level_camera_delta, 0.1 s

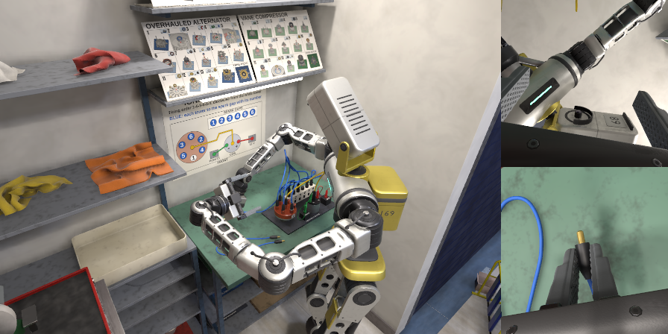R -109 963 1151, -36 89 -29, -48 9 87, 14. L -5 630 875, 72 13 68, -39 -74 55, 110. Base. Camera 1043, 0 52 86, 100 1 0

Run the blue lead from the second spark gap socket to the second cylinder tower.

R510446514495514483486 L500501500 B500500500
